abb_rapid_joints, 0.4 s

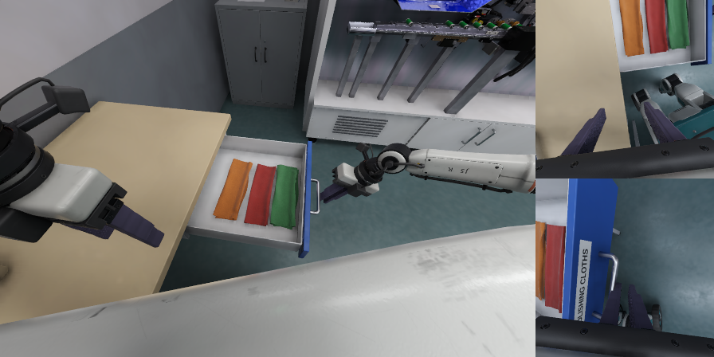R joints 60 71 -93 108 -93 44 -129, 398 -260 746, 13 39 -91, -29 -86 -41, 15. L joints 107 58 -84 141 -68 96 66, 269 199 1011, 0 1 -100, -32 -95 0, 80. Torso joints 354. Base. Head -10 56. Camera 140 -13 1311, 55 -10 -83, -17 -98 0
T_ROB_R: MoveAbsJ [60.3,70.9,-92.8,108.2,-93.3,43.9,-129.3], vmax, fine, tool0;
T_ROB_R: g_MoveTo 15.0;
T_ROB_L: MoveAbsJ [107.0,57.8,-84.1,140.9,-68.4,95.8,66.1], vmax, fine, tool0;
T_ROB_L: g_MoveTo 80.0;
Set_torso [353.8];
Set_base [0.0,0.0,0.0];
Set_head [-10.1,55.9];

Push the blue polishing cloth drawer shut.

T_ROB_R: MoveAbsJ [62.9,65.3,-94.9,108.1,-97.3,44.1,-121.8], vmax, fine, tool0;
T_ROB_R: g_MoveTo 15.4;
T_ROB_L: MoveAbsJ [106.9,57.9,-84.1,140.9,-68.4,95.8,66.0], vmax, fine, tool0;
Set_base [0.0,0.1,0.0];
Set_head [-10.1,55.8];
